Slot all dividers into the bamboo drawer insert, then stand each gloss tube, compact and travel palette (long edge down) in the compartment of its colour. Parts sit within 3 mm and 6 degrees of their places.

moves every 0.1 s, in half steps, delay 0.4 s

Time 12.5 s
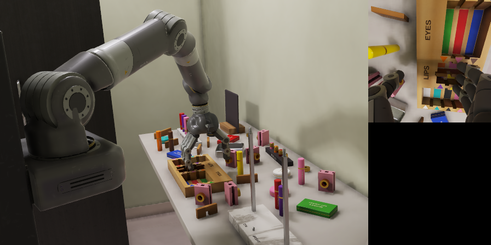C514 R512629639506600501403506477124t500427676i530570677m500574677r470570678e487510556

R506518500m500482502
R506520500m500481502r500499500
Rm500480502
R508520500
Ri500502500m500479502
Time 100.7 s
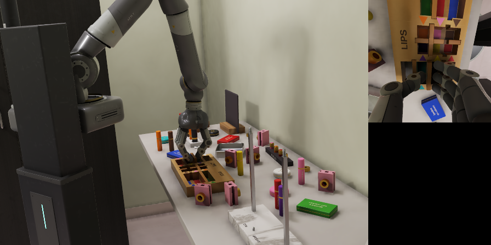C514 R499630657491600497402491481014t500480676i530517678m500517678r470517678e481469631

R506496500503498490500
R508502502505498484500
R510502501505500482500
R510500501505500484500
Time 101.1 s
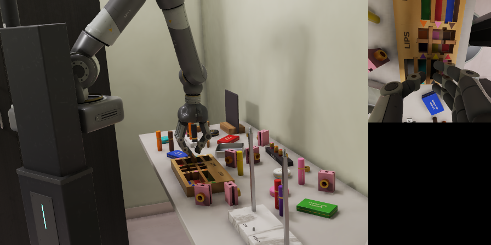C514 R499623657492600496402492481014t500480676i530518678m500518678r470518678e476464629

R508500502503500486500
hold
hold
hold
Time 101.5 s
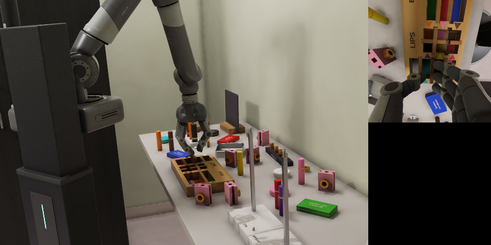C514 R501623657501600499402501480014t500480676i530518678m500518678r470518678e472462633

hold
hold
R500502500
R500506500502498500500
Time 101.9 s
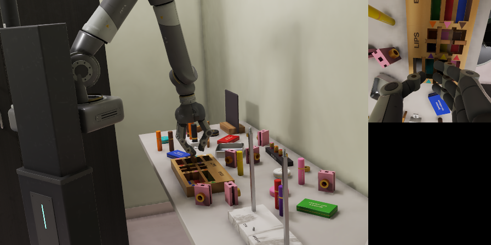C514 R502623657509600501402509480014t500480676i530518678m500518678r470518678e470461637

R500510500
R500512500
R500512500
R500512500
